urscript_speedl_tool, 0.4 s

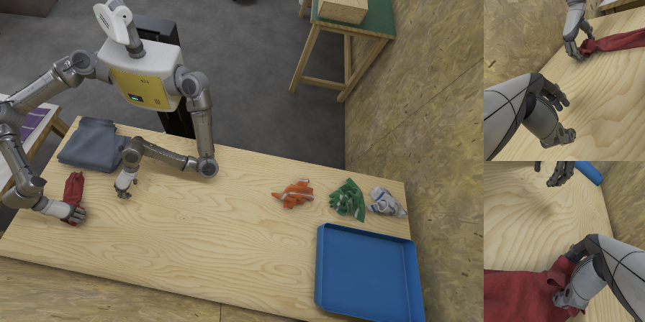R -703 1130 231, -6 100 2, 95 6 -31, 51, tips 13 17 135, 25 83 136, 6 84 135, -12 84 131. L -456 1075 342, 1 100 0, 53 0 85, 43, tips 14 -21 134, 25 -80 135, 6 -81 135, -11 -81 131. Base. Camera 1150, 7 90 42, 100 -8 0

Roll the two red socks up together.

speedl(in_tool([0.001, 0.002, -0.012, 0.38, 0.00, 0.00]), a=5) # right
rq_move(133) # right
set_thumb([-0.001, -0.004, 0.000]) # right
set_index([0.000, 0.000, 0.000]) # right
set_middle([0.000, 0.000, 0.000]) # right
set_ring([0.000, 0.000, 0.000]) # right
speedl(in_tool([0.000, 0.000, 0.000, 0.00, 0.00, 0.00]), a=5) # left
rq_move(149) # left
set_thumb([0.000, 0.000, 0.000]) # left
set_index([0.000, 0.000, 0.000]) # left
set_middle([0.000, 0.000, 0.000]) # left
set_ring([0.000, 0.000, 0.000]) # left
set_base([0.000, 0.000, 0.000])
